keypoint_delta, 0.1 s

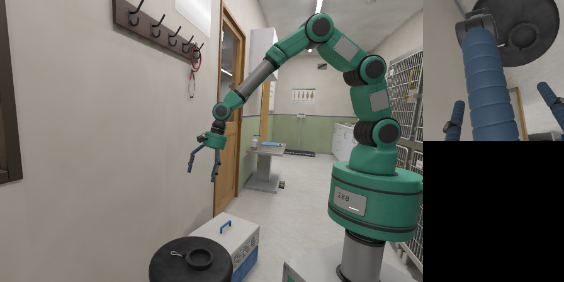R -22 298 908, -24 96 -14, 97 24 -5, 128. Camera 1148, 0 15 99, 100 -3 0

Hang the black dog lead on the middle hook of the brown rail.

R490542458512510497516495514
